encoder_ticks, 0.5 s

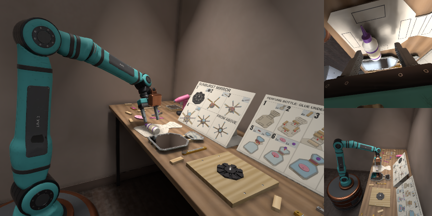R joints -13 2 113 -29 74 113, 635 23 64, 0 -48 -88, 100 0 0, 75. Base. Camera 68 -783 408, 60 76 -27, 79 -61 6
1902,2075,3328,1714,2892,3337,75,0,0,2048

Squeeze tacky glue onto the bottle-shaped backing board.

1910,2068,3362,1709,2869,3347,75,0,0,2048
